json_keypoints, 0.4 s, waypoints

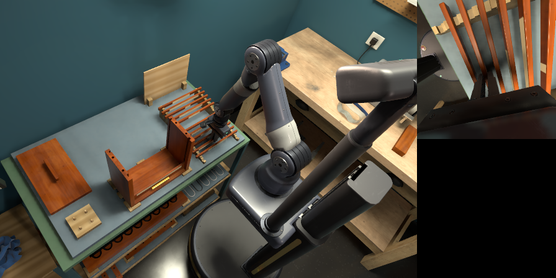R 410 -10 60, 0 0 -100, 100 1 0, 9. Base. Camera -63 687 1146, 36 -49 -79, -65 -74 17
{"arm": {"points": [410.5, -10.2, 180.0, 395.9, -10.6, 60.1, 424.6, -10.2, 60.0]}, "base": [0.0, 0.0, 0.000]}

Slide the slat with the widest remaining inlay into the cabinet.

{"arm": {"points": [410.3, -10.3, 196.9, 400.3, -10.5, 76.9, 420.3, -10.3, 76.9]}, "base": [0.1, -0.2, 0.000]}
